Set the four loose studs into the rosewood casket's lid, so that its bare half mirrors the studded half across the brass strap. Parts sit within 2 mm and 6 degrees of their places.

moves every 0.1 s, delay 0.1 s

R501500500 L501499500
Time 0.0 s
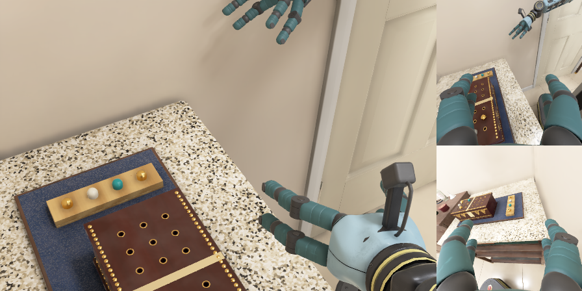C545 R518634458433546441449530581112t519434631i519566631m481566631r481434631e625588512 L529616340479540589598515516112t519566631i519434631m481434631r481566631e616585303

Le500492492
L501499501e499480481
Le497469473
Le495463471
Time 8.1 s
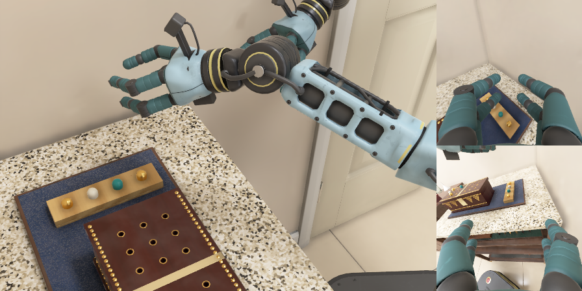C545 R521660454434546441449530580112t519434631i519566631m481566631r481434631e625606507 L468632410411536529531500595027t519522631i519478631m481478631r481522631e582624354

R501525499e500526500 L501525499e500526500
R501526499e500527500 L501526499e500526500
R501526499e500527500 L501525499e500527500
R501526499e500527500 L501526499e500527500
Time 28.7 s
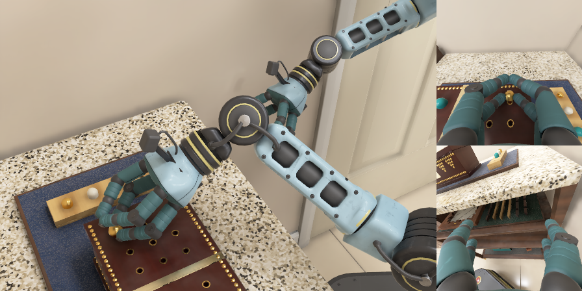C545 R521696454434546441449530580112t519434631i519566631m481566631r481434631e625643508 L465653365419542460456502590000t519506631i519493630m481487630r481515630e573658351

L504501501496500508500
Lt500498499m500503499r500497499
L501500499i500504498m500503499
hold
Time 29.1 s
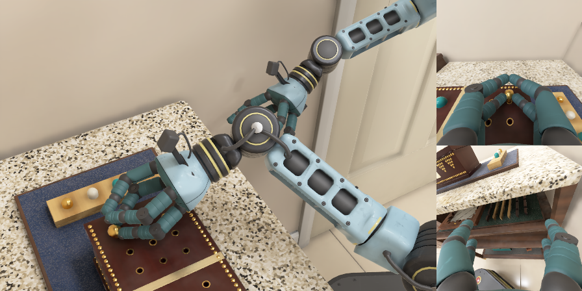C545 R521696454434546441449530580112t519434631i519566631m481566631r481434631e625643508 L466654366415532458456502590000t519506630i519493630m481489630r481512630e575659350

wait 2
Li500503499
Lt500502500i500499500m500499500r500501500
Lt500510501i500491501m500494501r500506501
Lt500514501i500486501m500490501r500509501
Lt500513501m500490501r500509501
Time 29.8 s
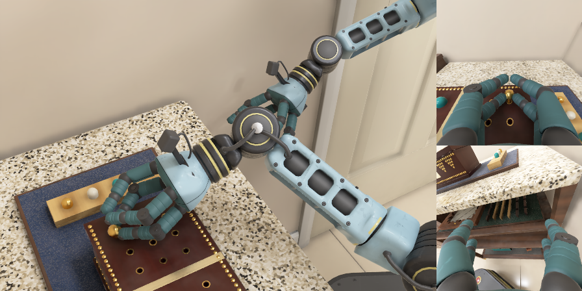C545 R521696454434546441449530580112t519434631i519566631m481566631r481434631e625643508 L466654366415532458456502590011t519514631i519487631m481485631r481516630e575659350

Li500491500r500506501
Lt500503500m500497500
Lr500501500
hold
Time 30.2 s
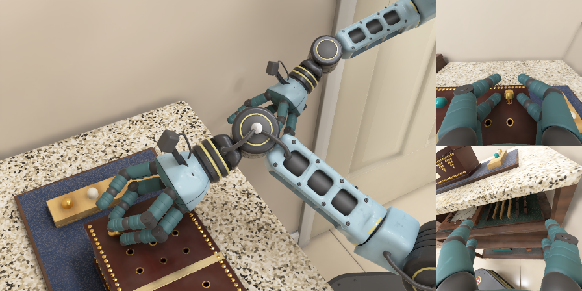C545 R521696454434546441449530580112t519434631i519566631m481566631r481434631e625643508 L466654366415532458456502590027t519522631i519478631m481478631r481522631e575659350

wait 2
L500499498503500495500
L498499497506500489500
L496498497509501483500
L495499497511501480500
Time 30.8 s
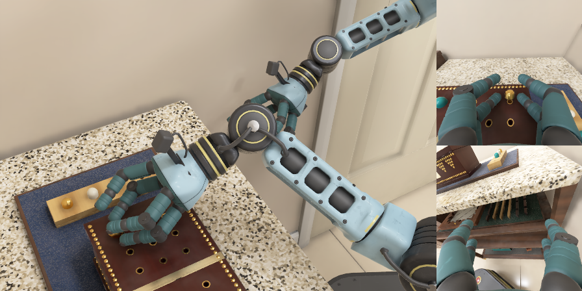C545 R521696454434546441449530581112t519434631i519566631m481566631r481434631e625643508 L465654365419542460456502590027t519522631i519478631m481478631r481522631e572658352

L495499497511501479500
L495500496511501479500
L495500496511501480500
L495500496511500481500
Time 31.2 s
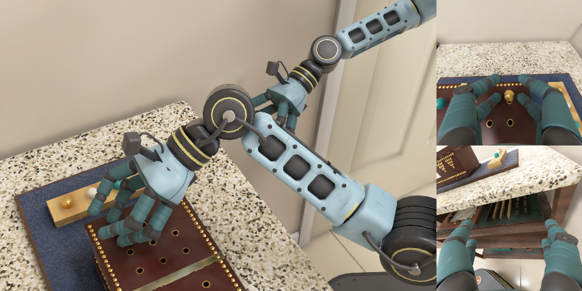C545 R521696454434546441449530581112t519434631i519566631m481566631r481434631e625643508 L464654364432565467457501590027t519522631i519478631m481478631r481522631e565652357

L496500497509500484500
L497500498507500487500
hold
L500499499502500496500
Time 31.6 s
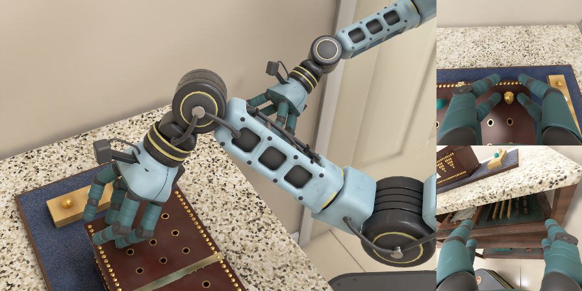C545 R521696454434546441449530581112t519434631i519566631m481566631r481434631e625643508 L462655364443578473458500591027t519522631i519478631m481478631r481522631e559647359

hold
hold
hold
Lt500494500i500505500m500505500r500495500
L500499498
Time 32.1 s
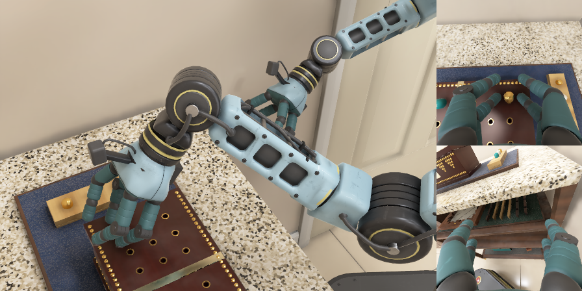C545 R521696454434546441449530580112t519434631i519566631m481566631r481434631e625643508 L462655364445579474458500591026t519521631i519479631m481479631r481521631e558646359

Lt500494500i500505500m500505500
Lt500494500i500505500m500505500r500495500
Lt500494500i500505500m500505500r500495500
Lt500494500i500505500m500505500r500495500
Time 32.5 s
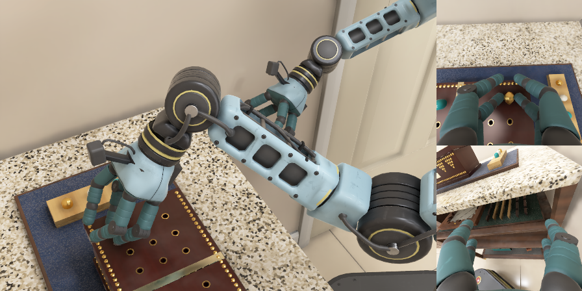C545 R521696454434546441449530580112t519434631i519566631m481566631r481434631e625643508 L462655364445579474458500591011t519513632i519485631m481484631r481516631e558646359

Lt500494500i500505500m500500499r500501500
L501500499t500494500i500505500m500500499r500501500
Lt500495499i500505500
Li500505500
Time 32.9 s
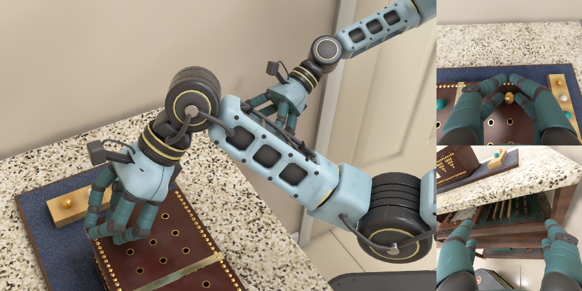C545 R521696454434546441449530580112t519434631i519566631m481566631r481434631e625643508 L462655364444579474458500591000t519506631i519490631m481484631r481517632e558646359

Li500505500
Lt500497499i500504498m500504499r500494498
Lt500495498i500507497m500507498r500491497
Lt500496499i500504498m500505499r500494498
Li500504498r500494498
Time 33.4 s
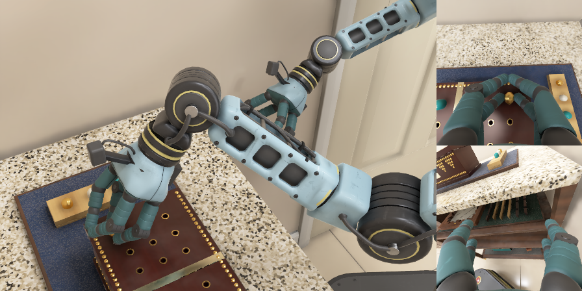C545 R521696454434546441449530580112t519434631i519566631m481566631r481434631e625643508 L462655364444579474458500591000t519505631i519492631m481485631r481515631e558646359

hold
Lt500497498
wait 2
Lt500497499
hold
Li500504498
hold
Lt500498499
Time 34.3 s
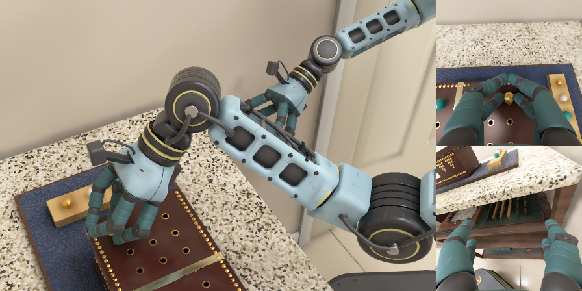C545 R521696454434546441449530580112t519434631i519566631m481566631r481434631e625643508 L462655364444579474458500591000t519504631i519492631m481485631r481515631e558646359

L502499499499500503500
L504498500496500509500i500504498e510510494
L506498501493500514500
L507497502490500518500
L507497503491500517500
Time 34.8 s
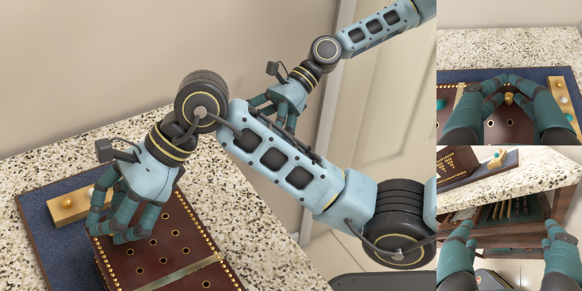C545 R521696454434546441449530580112t519434631i519566631m481566631r481434631e625643508 L463654364437571470457500590000t519505631i519492631m481485631r481515631e563651357

hold
hold
hold
Lr500496499
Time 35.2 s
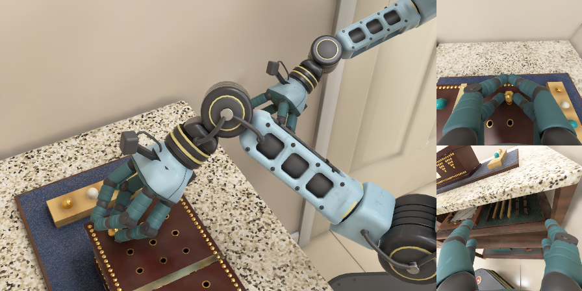C545 R521696454434546441449530580112t519434631i519566631m481566631r481434631e625643508 L464654364429561466457501590000t519505631i519492631m481485631r481514631e566653356

hold
L501500499500500501500
L502500499498500504500
L504500500496500507500
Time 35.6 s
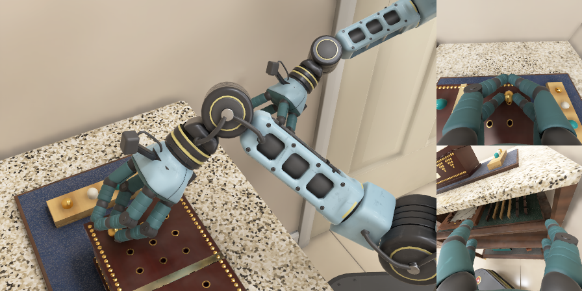C545 R521696454434546441449530580112t519434631i519566631m481566631r481434631e625643508 L464654364428560465457501590000t519505631i519492631m481485631r481514631e567654356

L505500501495500511500
L506500502493500514500i500503498
L506500502493501515500
L506500502493501513500
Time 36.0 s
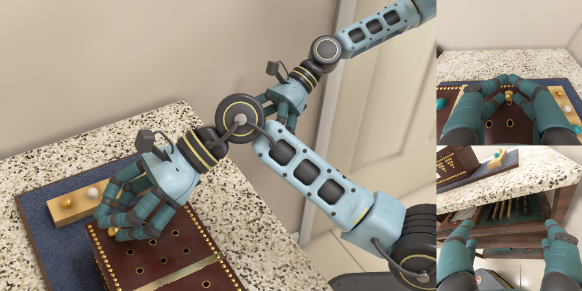C545 R521696454434546441449530580112t519434631i519566631m481566631r481434631e625643508 L465653365420546462457501590000t519504631i519491630m481486631r481513631e572657353

L505500501495501509500
L503500500498500505500
Lm500502499
Li500504499
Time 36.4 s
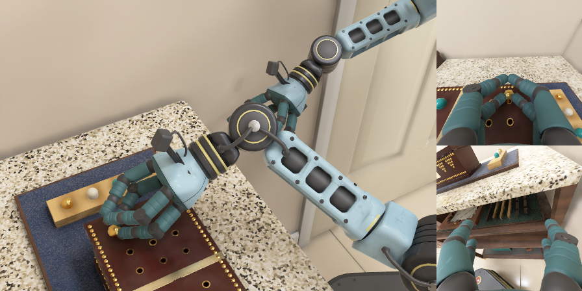C545 R521696454434546441449530580112t519434631i519566631m481566631r481434631e625643508 L466653365417538460458501591000t519504631i519491630m481488630r481512630e574659352

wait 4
L500500498
hold
hold
hold
Lt500500499i500502499m500500499r500499499
Lt500508500i500495500m500496500r500504500
Lt500516500i500488500m500492501r500508500
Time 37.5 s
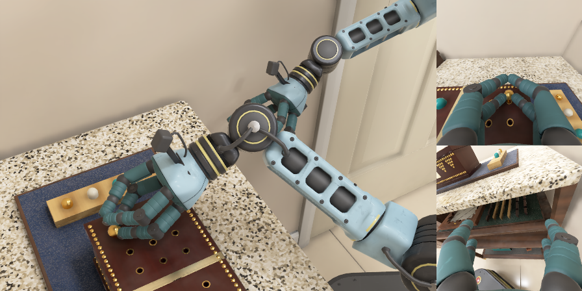C545 R521696454434546441449530580112t519434631i519566631m481566631r481434631e625643508 L466653365417538460458501591000t519505631i519491631m481488630r481512630e574659351

Lt500517501i500486501m500491502r500509501
L501499499m500493501r500508501
Lt500505500i500495500r500504501
Lt500501500
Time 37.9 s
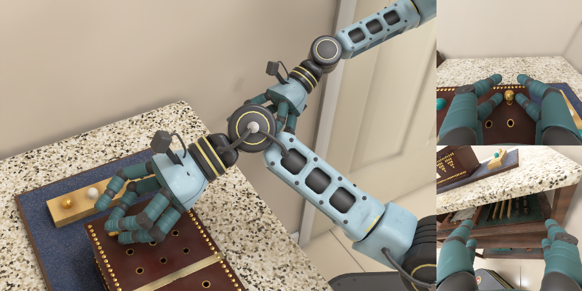C545 R521696454434546441449530580112t519434631i519566631m481566631r481434631e625643508 L466653365417538460458501591027t519522631i519479631m481479631r481520631e574659351

hold
Lt500499500
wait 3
L500500499500499501500
L498501497500498502500
L494501496500498503500
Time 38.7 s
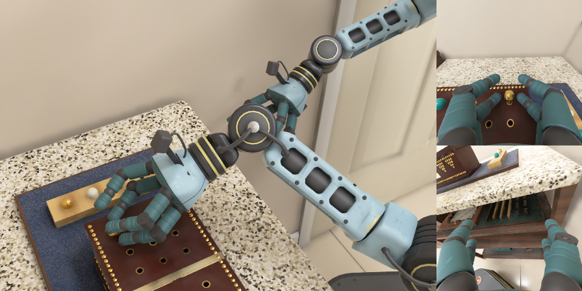C545 R521696454434546441449530580112t519434631i519566631m481566631r481434631e625643508 L465653365417538460457501590027t519522631i519478631m481478631r481522631e574659352

L491502494
L489503493500499501500
L490503493
L493502494
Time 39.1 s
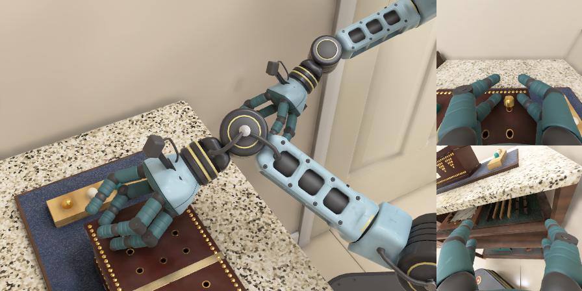C545 R521696454434546441449530581112t519434631i519566631m481566631r481434631e625643508 L462654363417536458455500589027t519522631i519478631m481478631r481522631e572658351

L496501496
hold
hold
hold
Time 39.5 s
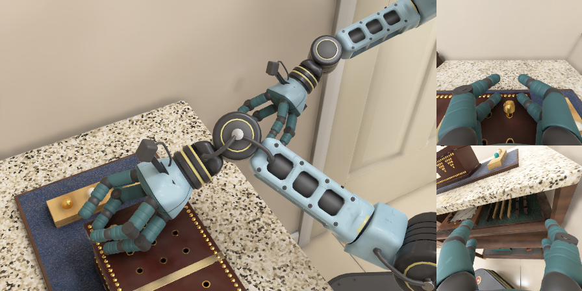C545 R521696454434546441449530580112t519434631i519566631m481566631r481434631e625643508 L461655362417536458455500589027t519522631i519478631m481478631r481522631e571657351

Lt500495500i500505500m500505500r500494500
hold
Lt500495500
Lt500495500i500505500m500505500r500494500
Lt500495500i500504500m500505500r500494500
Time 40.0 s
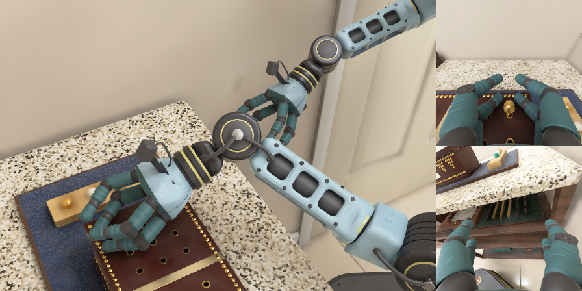C545 R521696454434546441449530580112t519434631i519566631m481566631r481434631e625643508 L461655362417536458455500589017t519516631i519483631m481483631r481516631e571657351

Lt500495500i500504500r500494500
Lt500495500i500505500m500505500r500494500
Lt500495500m500505500r500494500
Lt500495500i500504500r500494500
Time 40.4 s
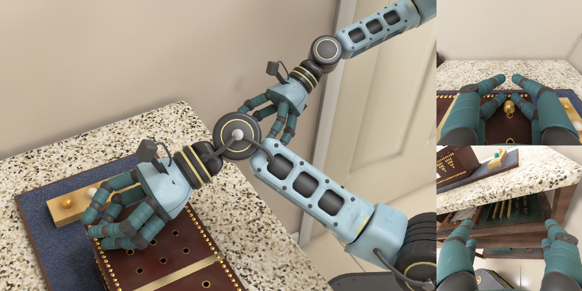C545 R521696454434546441449530580112t519434631i519566631m481566631r481434631e625643508 L461655362417536458455500589005t519510631i519488631m481489631r481509631e571657351

Lt500495500i500505500m500505500
L501500499t500496500m500505500r500500499
Li500505500m500505500
Li500501500m500501500r500497499
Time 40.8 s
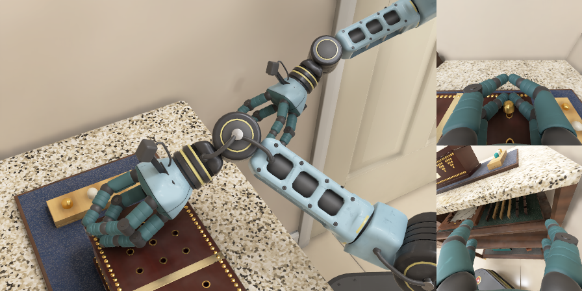C545 R521696454434546441449530580112t519434631i519566631m481566631r481434631e625643508 L461655362417536458455500589000t519505632i519491631m481493631r481508632e571657351

Lt500493496i500510495m500510495r500486494
Lt500496498i500505498m500504498r500491498
Li500504498m500504498
Lm500504498r500494498
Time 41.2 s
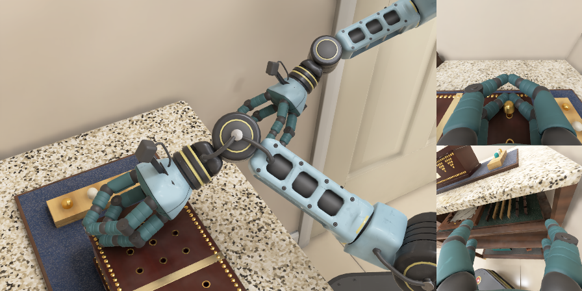C545 R521696454434546441449530580112t519434631i519566631m481566631r481434631e625643508 L460655363417536458455500589000t519505631i519492631m481493631r481506632e571657351

hold
hold
hold
hold
Lt500498499i500504498
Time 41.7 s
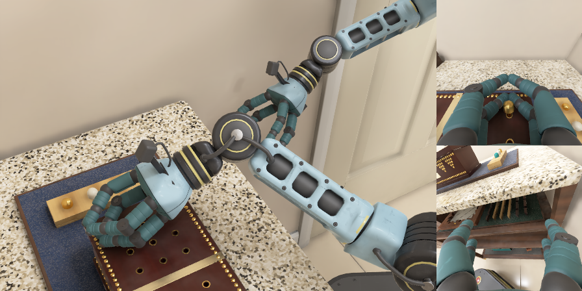C545 R521696454434546441449530580112t519434631i519566631m481566631r481434631e625643508 L460655362417536458455500589000t519505631i519492631m481492631r481506632e571657351

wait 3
L502499500i500503498
L503498500
hold
L504497500
L504497501
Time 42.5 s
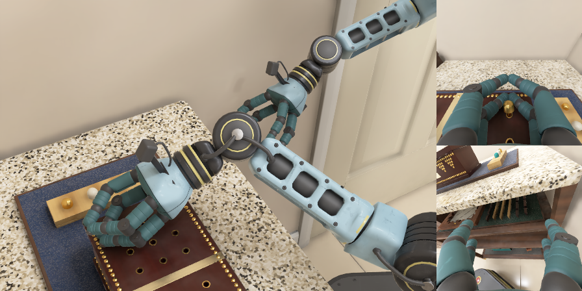C545 R521696454434546441449530580112t519434631i519566631m481566631r481434631e625643508 L461655363417536458455500589000t519505631i519492630m481492631r481506632e571657351

L504496501e499500497
hold
hold
hold
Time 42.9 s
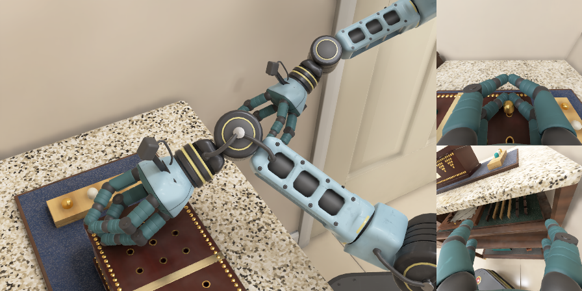C545 R521696454434546441449530581112t519434631i519566631m481566631r481434631e625643508 L461654363417536458455500589000t519505631i519492630m481492631r481506632e571657351

L500499499
L499499498
L498496498
L498493498r500494497
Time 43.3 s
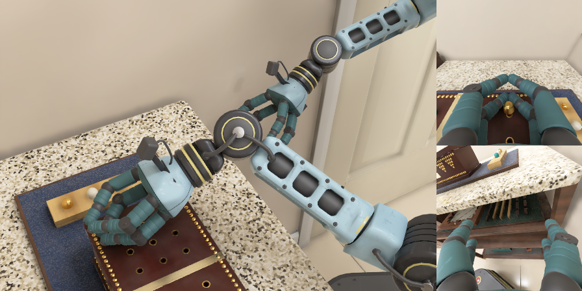C545 R521696454434546441449530580112t519434631i519566631m481566631r481434631e625643508 L461654363417536458455500589000t519505631i519492630m481492631r481506632e571657351

L500491500
L502491501
L505493502
L506495502
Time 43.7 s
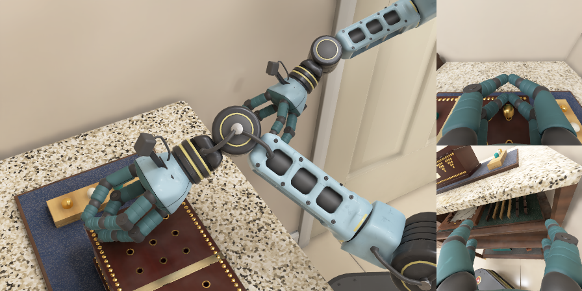C545 R521696454434546441449530580112t519434631i519566631m481566631r481434631e625643508 L461652363417536458455500589000t519505631i519492630m481492631r481505631e570657351

hold
Lm500504498
hold
hold
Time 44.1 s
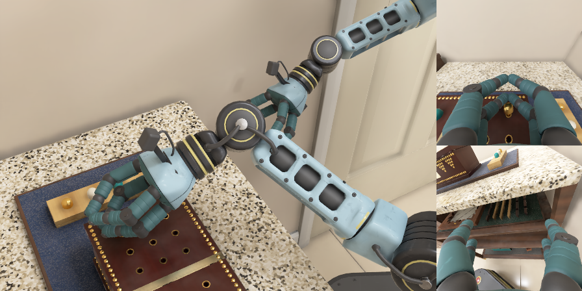C545 R521696454434546441449530580112t519434631i519566631m481566631r481434631e625643508 L462651364417536458455500589000t519505631i519492630m481492631r481505631e571657351

L501501499
L500502499r500496498
L500503499m500504498
L501503499
hold
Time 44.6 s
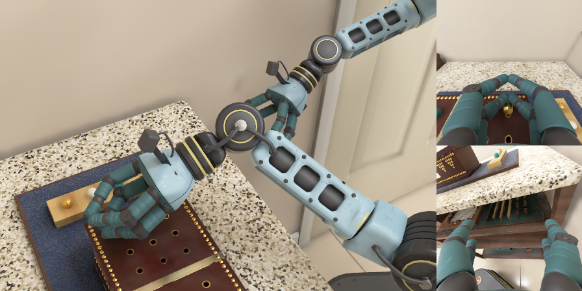C545 R521696454434546441449530580112t519434631i519566631m481566631r481434631e625643508 L461652364417536458455500589000t519505631i519492630m481492631r481505631e571657351

L503501500
L503499500
L504499501
L504499501
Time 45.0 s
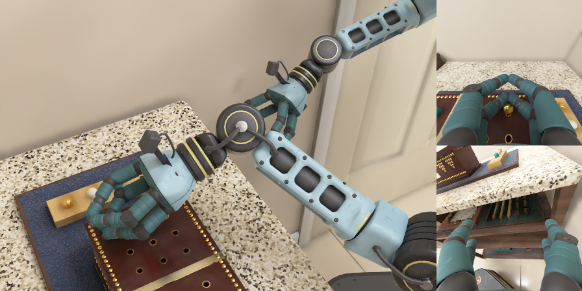C545 R521696454434546441449530580112t519434631i519566631m481566631r481434631e625643508 L462652364417536458455500589000t519505631i519492630m481492631r481505631e571657351

L505499501
L505499501m500504498
L505499501
L504499501
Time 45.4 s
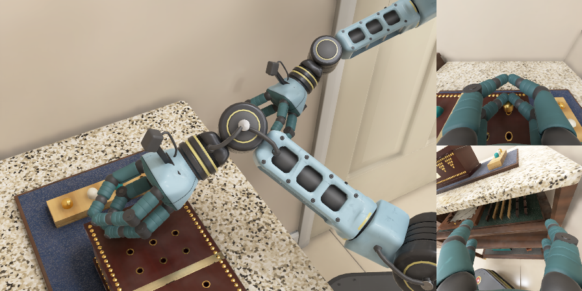C545 R521696454434546441449530580112t519434631i519566631m481566631r481434631e625643508 L463652364417536458455500589000t519505631i519492630m481492631r481505631e572657352

hold
L503500501
hold
hold
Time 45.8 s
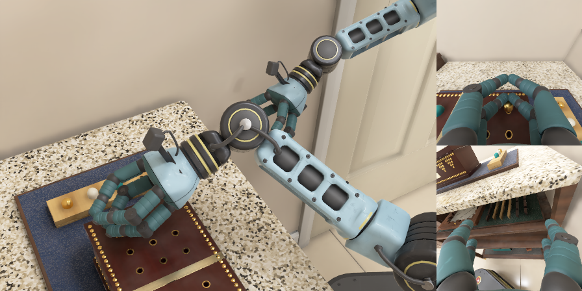C545 R521696454434546441449530581112t519434631i519566631m481566631r481434631e625643508 L463651364417536458455500589000t519505631i519492630m481492631r481505631e572657352

Lr500495498
L502500500m500505498
hold
L502499500
L501498500
L502497500
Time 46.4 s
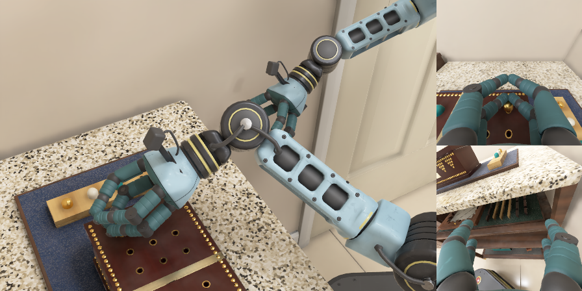C545 R521696454434546441449530581112t519434631i519566631m481566631r481434631e625643508 L463651364417536458455500589000t519505631i519492630m481492631r481505631e572657352

L504496501
L505497501r500495498
L504499501
L504501500
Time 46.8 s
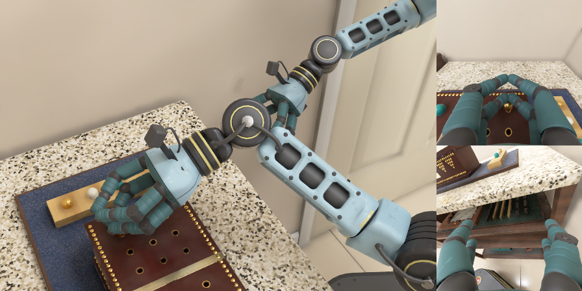C545 R521696454434546441449530580112t519434631i519566631m481566631r481434631e625643508 L464650365417536458455500589000t519505631i519492630m481492631r481505631e572658352

L504502500
L505503501
L505504501
L505504501
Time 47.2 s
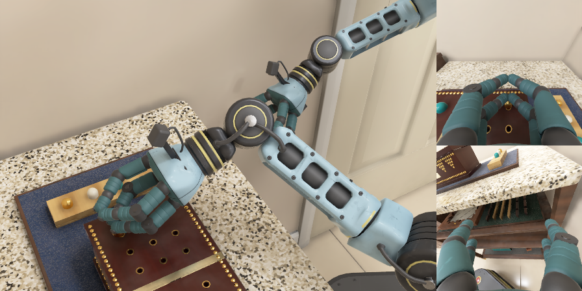C545 R521696454434546441449530580112t519434631i519566631m481566631r481434631e625643508 L465651365416536458455500590000t519505631i519492630m481492631r481505631e573658352

L505505501
hold
hold
hold
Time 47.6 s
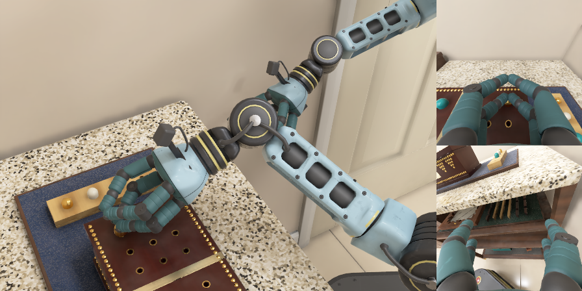C545 R521696454434546441449530580112t519434631i519566631m481566631r481434631e625643508 L466651366416536458455500590000t519505631i519492630m481492631r481505631e574658352

L500506498
L500509498
L500511497
L500513497
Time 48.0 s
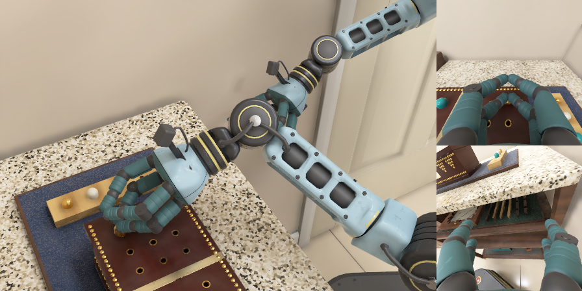C545 R521696454434545441449530580112t519434631i519566631m481566631r481434631e625643508 L466652366416536458455500590000t519505631i519492630m481492631r481505631e574658352

L499513497
L499514498
L500516497
L499518497
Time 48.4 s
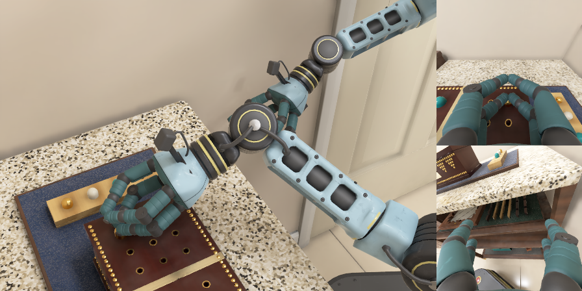C545 R521696454433545441449530580112t519434631i519566631m481566631r481434631e625643508 L466653366416535458455500590000t519505631i519492630m481492631r481505631e574659352

L499519497
L499517497
L499510498e500501497
L499502499
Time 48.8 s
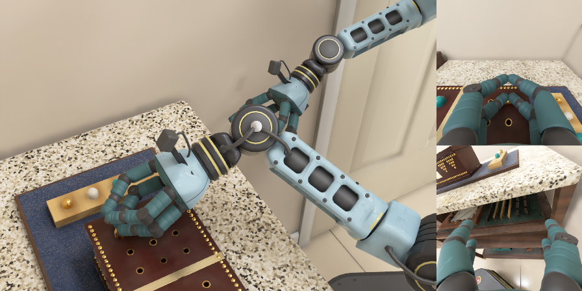C545 R522696454433545441449530580112t519434631i519566631m481566631r481434631e625643508 L466653366416534458456499590000t519505631i519492630m481492630r481506631e574659352

L500501499
L500501499
hold
Lr500494498
